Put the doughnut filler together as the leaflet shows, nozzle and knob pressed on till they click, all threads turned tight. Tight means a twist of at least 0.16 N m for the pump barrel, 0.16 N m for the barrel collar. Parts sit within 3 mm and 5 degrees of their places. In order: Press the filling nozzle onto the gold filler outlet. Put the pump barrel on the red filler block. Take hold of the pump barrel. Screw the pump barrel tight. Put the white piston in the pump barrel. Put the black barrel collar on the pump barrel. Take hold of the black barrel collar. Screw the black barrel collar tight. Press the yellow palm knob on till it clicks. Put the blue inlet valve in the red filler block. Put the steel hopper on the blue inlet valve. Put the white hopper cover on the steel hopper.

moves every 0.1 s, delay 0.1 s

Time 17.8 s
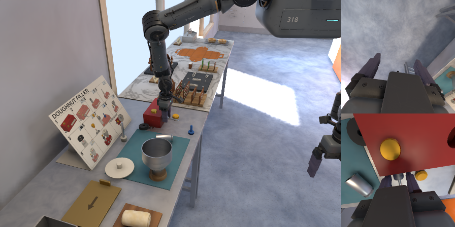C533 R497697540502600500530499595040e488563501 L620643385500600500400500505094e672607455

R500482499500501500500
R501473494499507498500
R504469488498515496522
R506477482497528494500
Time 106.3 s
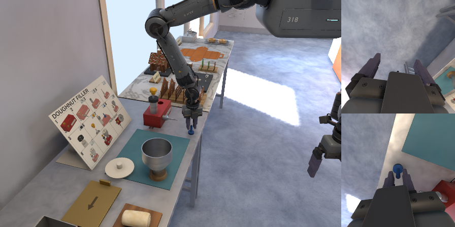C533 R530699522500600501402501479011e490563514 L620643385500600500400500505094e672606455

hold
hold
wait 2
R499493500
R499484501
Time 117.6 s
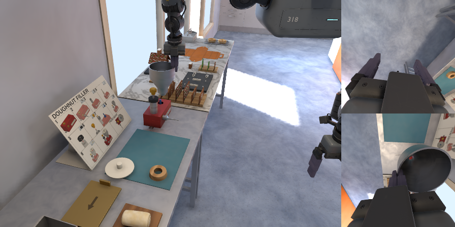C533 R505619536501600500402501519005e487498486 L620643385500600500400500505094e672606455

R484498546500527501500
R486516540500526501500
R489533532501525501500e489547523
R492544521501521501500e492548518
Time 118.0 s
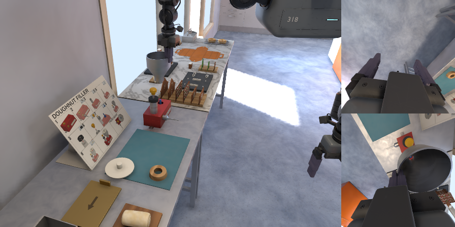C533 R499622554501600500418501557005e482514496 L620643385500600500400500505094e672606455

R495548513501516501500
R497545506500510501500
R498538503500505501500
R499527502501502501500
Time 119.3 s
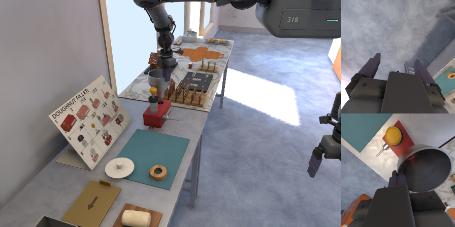C533 R497648560500600500432500574005e481533503 L620643385500600500400500505094e672607455

R501512501
R502516501
R501516501
R499513500
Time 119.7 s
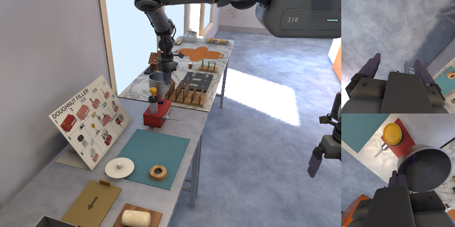C533 R498655560500600501433500574005e482538505 L620643385500600500400500505094e672607455

R500508500
R499507500
R499509500
R500509501
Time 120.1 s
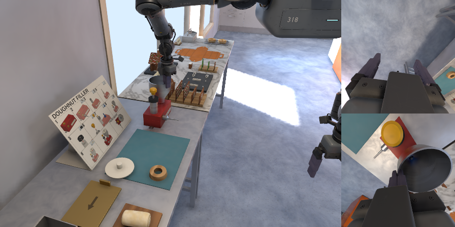C533 R498659560500600500432500574005e482541506 L620643385500600500400500505094e672607455

R500506501
R499502501
hold
hold
R500499500
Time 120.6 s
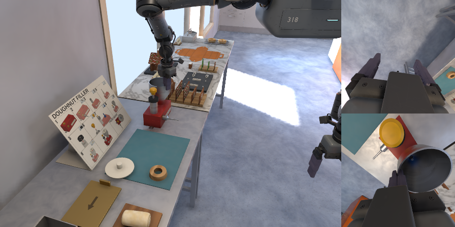C533 R498661560500600501432500574005e482542506 L620643385500600500400500505094e672607455

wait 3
R500500501500500500512
R499500502
R499501502
hold
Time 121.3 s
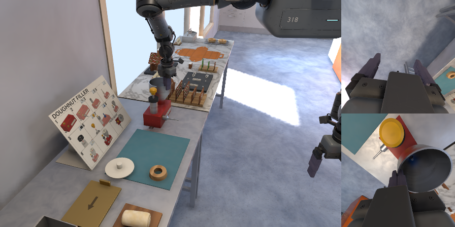C533 R498661560500600500432500574015e482542506 L620643385500600500400500505094e672607455

hold
hold
hold
hold
R500491499
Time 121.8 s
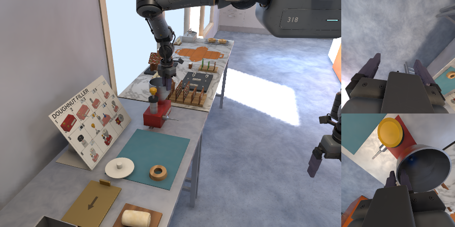C533 R498661560500600501432500574017e482542506 L620643385500600500400500505094e672607455

R500481499
R497467495
R494460487499500500527
R485470470499500501500
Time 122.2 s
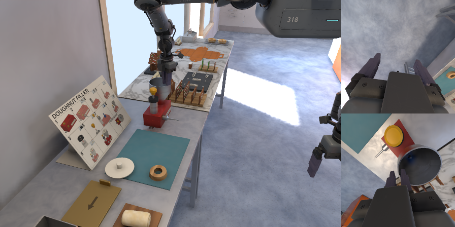C533 R496646556499600501432499574017e481531502 L620643385500600500400500505094e672607455

R478487454498500502500
R475502445496500503500
R473510445496500504500
R473515445496500505500
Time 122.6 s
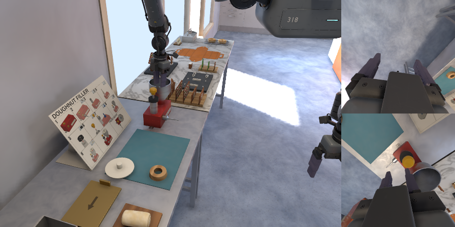C533 R486647535495600496433500574044e481516496 L620643385500600500400500505094e672607455

R473517445496500505500
R474519446495500505500
R474521447495500505500
R475522447496500505500
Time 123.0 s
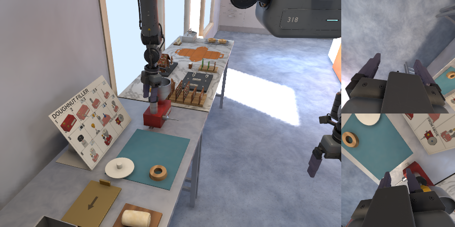C533 R474655512487599489433500574044e482515496 L620643385500600500400500505094e672607455

R475522447496500505500
R475523448495500505500
R475524449495500505500
R475525449496500505500
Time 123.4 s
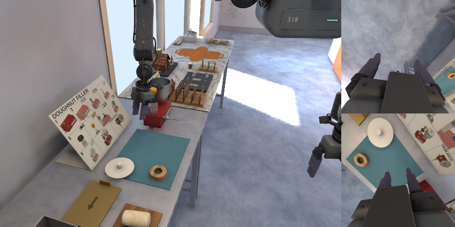C533 R463666489480596482433500574044e481523497 L620643385500600500400500505094e672607455

R475525449496500505500
R476527450496500504500
R477529452496500504500
R480532456497500503500
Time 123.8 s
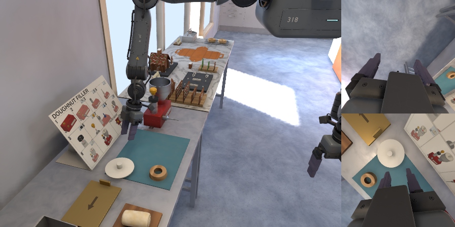C533 R452678466474594476432500574044e481539496 L620643385500600500400500505094e672607455

R483532464498500502500
R489527477
R494520489500500501500
R498510497
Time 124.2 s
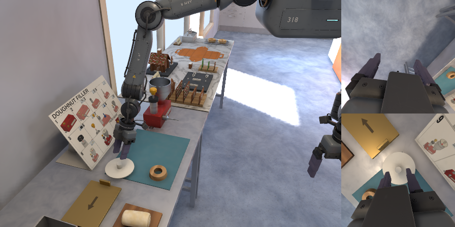C533 R446690455473593475433500574044e484554493 L620643385500600500400500505094e672607455

R500503499
hold
hold
hold
R498508500
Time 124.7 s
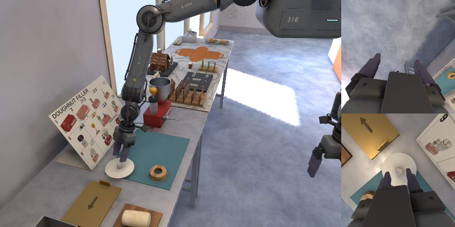C533 R446691455472593475432500574044e484555493 L620643385500600500400500505094e672607455

R497516499
R498520497
R498520497
R498516498
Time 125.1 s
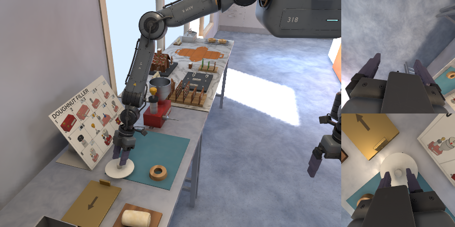C533 R445697454472593475433500574044e488565492 L620643385500600500400500505094e672607455

R498512499501500501460
R498506499501500501460
R500503499500500500460
hold
